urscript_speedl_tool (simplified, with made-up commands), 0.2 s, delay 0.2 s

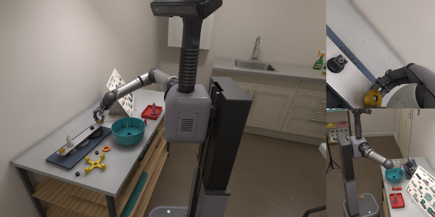R -381 616 960, 1 100 0, -92 1 40, 17, tips 8 25 103, 21 54 105, 5 54 105, -8 34 48. Base. Camera 688, 2 47 88, 100 -3 0

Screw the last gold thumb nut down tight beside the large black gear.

speedl(in_tool([0.000, 0.000, 0.000, 0.00, 0.00, 0.00]), a=5)
rq_move(177)
set_thumb([0.001, -0.017, 0.000])
set_index([0.003, 0.018, 0.000])
set_middle([0.003, 0.018, 0.001])
set_ring([0.000, 0.000, 0.000])
set_base([0.000, 0.000, 0.00])
